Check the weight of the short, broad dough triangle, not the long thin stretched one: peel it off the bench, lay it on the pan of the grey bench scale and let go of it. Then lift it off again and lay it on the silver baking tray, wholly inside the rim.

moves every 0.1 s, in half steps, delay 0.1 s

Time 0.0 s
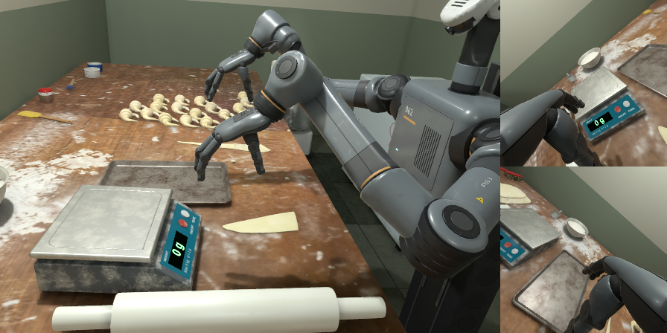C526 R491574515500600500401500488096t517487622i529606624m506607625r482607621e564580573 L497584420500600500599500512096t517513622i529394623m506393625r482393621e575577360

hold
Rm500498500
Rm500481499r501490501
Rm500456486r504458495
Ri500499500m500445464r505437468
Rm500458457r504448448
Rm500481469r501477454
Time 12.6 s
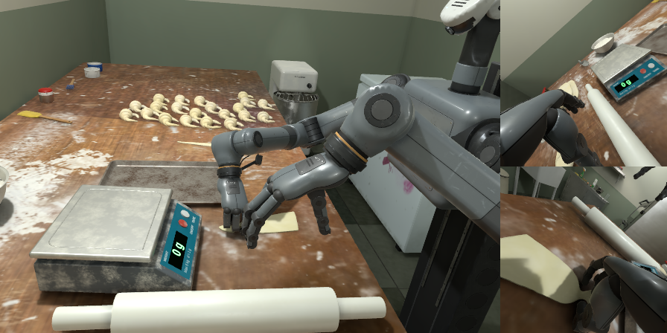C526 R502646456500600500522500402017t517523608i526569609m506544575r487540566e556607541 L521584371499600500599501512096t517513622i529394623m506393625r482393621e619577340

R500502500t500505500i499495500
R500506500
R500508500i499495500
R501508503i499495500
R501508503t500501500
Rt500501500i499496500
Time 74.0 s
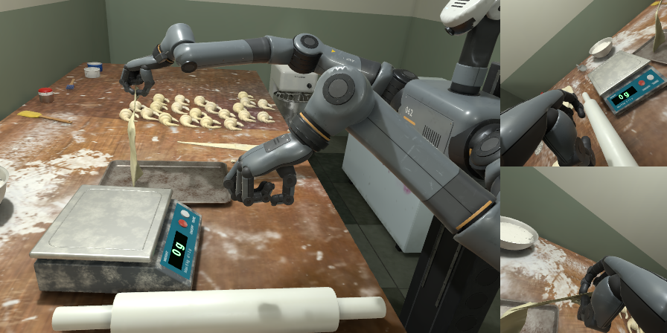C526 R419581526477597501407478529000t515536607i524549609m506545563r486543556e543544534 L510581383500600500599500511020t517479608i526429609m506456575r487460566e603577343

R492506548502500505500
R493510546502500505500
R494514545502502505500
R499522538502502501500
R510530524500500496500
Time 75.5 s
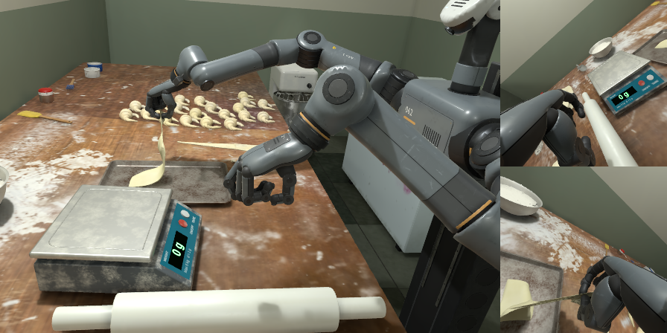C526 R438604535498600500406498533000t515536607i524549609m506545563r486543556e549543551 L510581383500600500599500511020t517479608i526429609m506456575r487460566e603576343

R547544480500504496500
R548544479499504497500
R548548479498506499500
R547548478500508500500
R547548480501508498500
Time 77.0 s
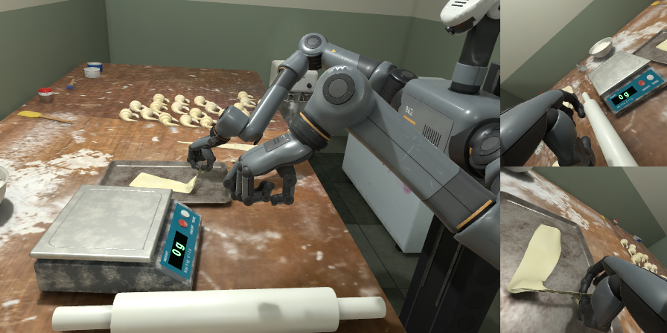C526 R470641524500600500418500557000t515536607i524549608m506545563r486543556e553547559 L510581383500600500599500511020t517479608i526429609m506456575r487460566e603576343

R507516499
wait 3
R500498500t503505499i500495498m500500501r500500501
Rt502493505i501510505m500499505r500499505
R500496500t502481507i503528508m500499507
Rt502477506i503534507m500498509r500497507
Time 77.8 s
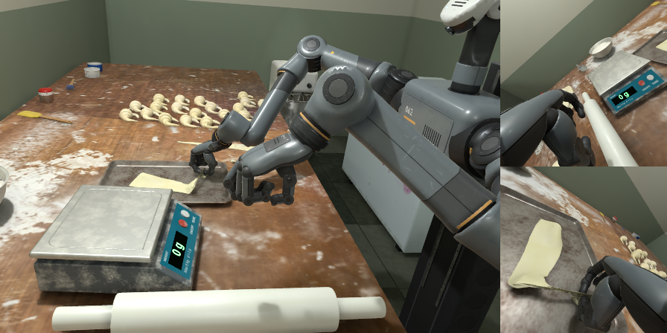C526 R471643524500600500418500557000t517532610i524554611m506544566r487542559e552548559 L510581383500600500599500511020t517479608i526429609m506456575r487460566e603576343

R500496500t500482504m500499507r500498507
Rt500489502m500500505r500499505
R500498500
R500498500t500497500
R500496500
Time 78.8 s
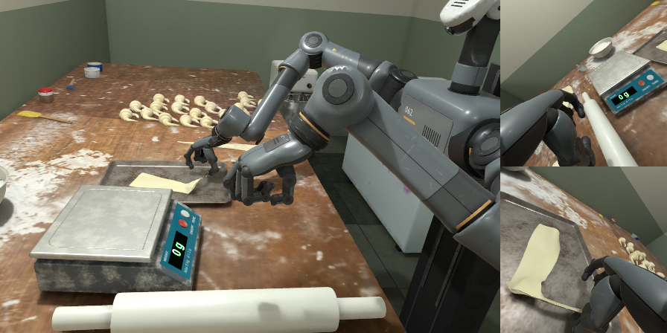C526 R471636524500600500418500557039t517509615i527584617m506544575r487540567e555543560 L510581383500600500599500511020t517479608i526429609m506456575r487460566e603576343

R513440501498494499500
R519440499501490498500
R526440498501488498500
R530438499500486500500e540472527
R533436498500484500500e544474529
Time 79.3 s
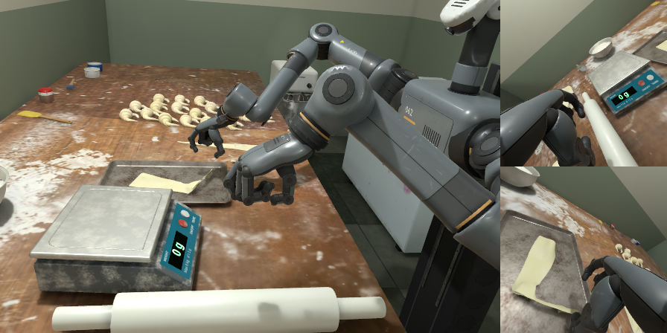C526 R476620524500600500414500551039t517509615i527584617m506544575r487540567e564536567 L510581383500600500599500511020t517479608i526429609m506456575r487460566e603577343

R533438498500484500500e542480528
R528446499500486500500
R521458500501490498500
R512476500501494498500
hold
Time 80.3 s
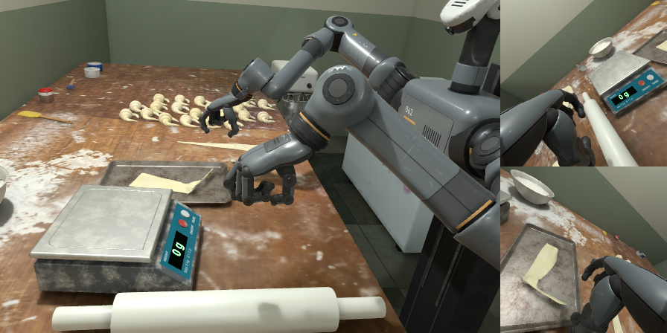C526 R483606523500600500408500539039t517509615i527584617m506544575r487540567e572533573 L510581383500600500599500511020t517479608i526429609m506456575r487460566e603576343

hold
hold
hold
hold
hold
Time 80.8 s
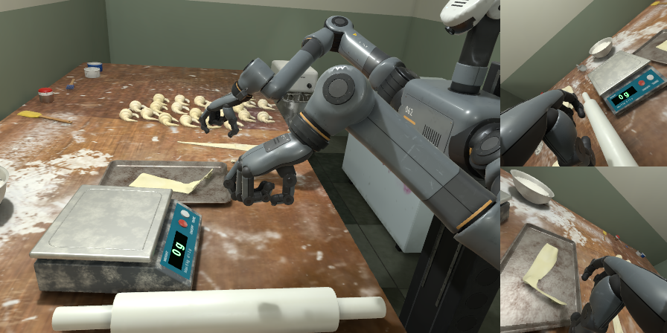C526 R483606523500600500408500539039t517509615i527584617m506544575r487540567e572533573 L510581383500600500599500511020t517479608i526429609m506456575r487460566e603576343

done
